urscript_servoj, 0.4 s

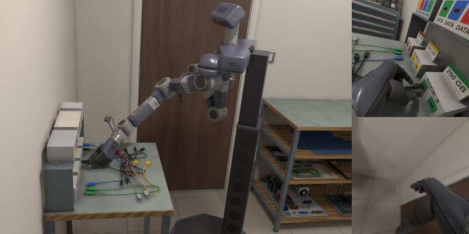R joints 27 5 -3 128 14 -98 -17, 390 -280 134, 0 0 -100, 100 0 0, 96, tips 15 -12 123, 21 106 124, 4 106 125, -13 107 122, -28 104 102. L joints -27 66 119 72 5 16 -2, 531 483 34, 68 43 -60, 53 -85 0, 6, tips 14 -33 124, 16 -64 126, 7 -45 63, -10 -43 56, -22 -42 51. Torso joints 660. Base. Camera -225 1760 834, 26 -90 -36, -95 -30 8
servoj([0.4692, 0.0906, -0.0586, 2.2398, 0.2524, -1.7174, -0.2923]) # right
rq_move(0) # right
set_thumb([0.015, -0.012, 0.123]) # right
set_index([0.021, 0.106, 0.124]) # right
set_middle([0.004, 0.106, 0.125]) # right
set_ring([-0.013, 0.107, 0.122]) # right
set_little([-0.028, 0.104, 0.102]) # right
servoj([-0.4646, 1.1480, 2.0812, 1.2608, 0.0879, 0.2825, -0.0326]) # left
rq_move(238) # left
set_thumb([0.014, -0.033, 0.124]) # left
set_index([0.016, -0.064, 0.126]) # left
set_middle([0.007, -0.045, 0.063]) # left
set_ring([-0.010, -0.043, 0.056]) # left
set_little([-0.022, -0.042, 0.051]) # left
set_torso([0.660])
set_base([0.000, 0.000, 0.0000])

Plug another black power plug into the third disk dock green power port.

servoj([0.4687, 0.0913, -0.0589, 2.2380, 0.2522, -1.7165, -0.2919]) # right
servoj([-0.5210, 1.0662, 2.0370, 1.2635, 0.1297, 0.2899, 0.0680]) # left
rq_move(234) # left
set_thumb([0.014, -0.031, 0.124]) # left
set_index([0.015, -0.064, 0.125]) # left
set_middle([0.007, -0.043, 0.072]) # left
set_ring([-0.010, -0.040, 0.063]) # left
set_little([-0.021, -0.040, 0.057]) # left
set_base([0.000, 0.000, -0.0001])
